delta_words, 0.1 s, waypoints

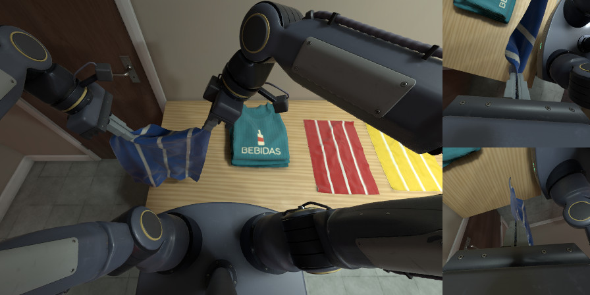R -27 340 255, -43 90 0, -18 -9 -98, 1. L -235 379 255, 36 93 0, 19 -7 -98, 3. Base. Head 0 60. Camera 1591, 0 87 50, 100 0 0

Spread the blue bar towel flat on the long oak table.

R right 15 down 10 near 20 tipnear 1 cw 1 close 1 L right 8 down 11 near 20 tipnear 1 ccw 3 tipleft 1 close 3 B500500500 E504500
